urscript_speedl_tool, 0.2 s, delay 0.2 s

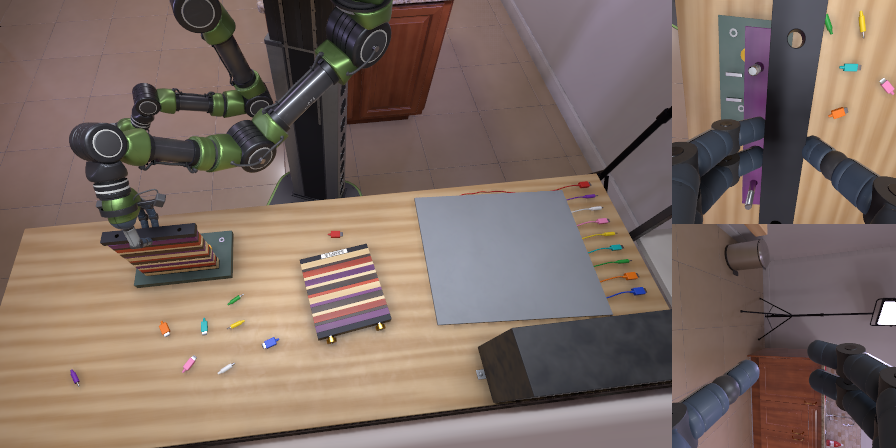R -768 956 806, -90 26 -36, -24 -97 -10, 34, tips 0 -26 146, 12 25 146, -12 25 146. L -429 756 384, 0 100 0, 11 0 -99, 22, tips 0 20 145, 12 -19 146, -12 -19 146. Base. Camera 1923, 0 88 47, 100 0 0

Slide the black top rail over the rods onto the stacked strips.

speedl(in_tool([-0.002, 0.000, 0.000, 0.00, 0.00, 0.00]), a=5) # right
rq_move(186) # right
set_thumb([0.000, 0.000, 0.000]) # right
set_index([0.000, 0.000, 0.000]) # right
set_middle([0.000, 0.000, 0.000]) # right
speedl(in_tool([-0.019, -0.023, 0.054, -0.03, -0.01, 0.01]), a=5) # left
rq_move(241) # left
set_thumb([0.000, 0.000, 0.000]) # left
set_index([0.000, 0.000, 0.000]) # left
set_middle([0.000, 0.000, 0.000]) # left
set_base([0.000, 0.000, 0.00])
